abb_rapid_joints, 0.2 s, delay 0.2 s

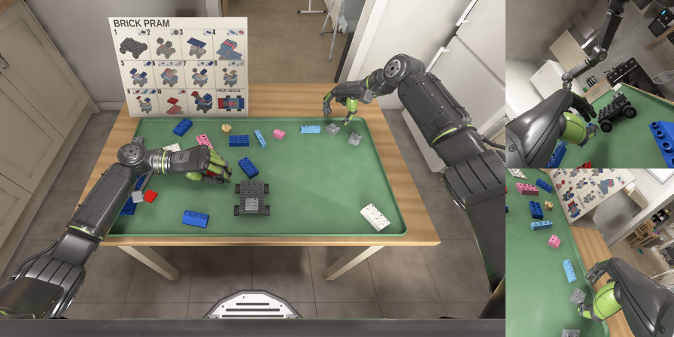R joints 60 31 -46 52 75 -63 -38, 651 -260 81, 0 0 -100, 74 67 0, 48, tips 15 15 125, 24 78 126, 6 78 125, -10 40 66, -21 39 60. L joints 21 27 -23 81 113 -75 -86, 435 78 61, 1 -70 -72, 0 72 -70, 11, tips 15 -34 124, 24 -60 125, 6 -60 125, -10 -40 66, -21 -39 59. Torso joints 456. Base. Head 0 55. Camera 96 0 594, 57 0 -82, 0 -100 0
T_ROB_R: MoveAbsJ [60.4,31.4,-45.9,51.6,75.3,-63.3,-37.7], vmax, fine, tool0;
T_ROB_R: g_MoveTo 47.8;
T_ROB_R: Set_thumb [15.1,15.4,124.5];
T_ROB_R: Set_index [23.5,78.2,125.5];
T_ROB_R: Set_middle [6.3,78.2,125.3];
T_ROB_R: Set_ring [-10.0,40.3,66.0];
T_ROB_R: Set_little [-21.5,39.0,59.7];
T_ROB_L: MoveAbsJ [21.1,27.2,-22.7,81.1,112.6,-74.6,-85.6], vmax, fine, tool0;
T_ROB_L: g_MoveTo 11.3;
T_ROB_L: Set_thumb [15.3,-33.8,124.2];
T_ROB_L: Set_index [23.5,-60.2,125.4];
T_ROB_L: Set_middle [6.1,-60.0,125.4];
T_ROB_L: Set_ring [-9.9,-40.2,66.1];
T_ROB_L: Set_little [-21.3,-39.2,59.4];
Set_torso [456.3];
Set_base [0.0,0.0,0.0];
Set_head [0.0,55.1];

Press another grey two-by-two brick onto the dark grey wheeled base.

T_ROB_R: MoveAbsJ [60.5,30.1,-46.0,48.3,73.7,-60.7,-36.9], vmax, fine, tool0;
T_ROB_R: Set_thumb [15.2,15.4,124.5];
T_ROB_R: Set_ring [-10.0,40.3,66.2];
T_ROB_R: Set_little [-21.1,39.4,59.3];
T_ROB_L: MoveAbsJ [21.2,27.3,-22.7,81.2,112.5,-74.6,-85.5], vmax, fine, tool0;
T_ROB_L: Set_thumb [15.5,-33.8,124.2];
T_ROB_L: Set_index [23.8,-60.1,125.6];
T_ROB_L: Set_middle [6.0,-60.5,125.3];
T_ROB_L: Set_ring [-9.9,-40.1,66.5];
T_ROB_L: Set_little [-20.6,-39.3,59.3];
Set_base [0.0,0.1,0.0];
Set_head [0.1,55.0];
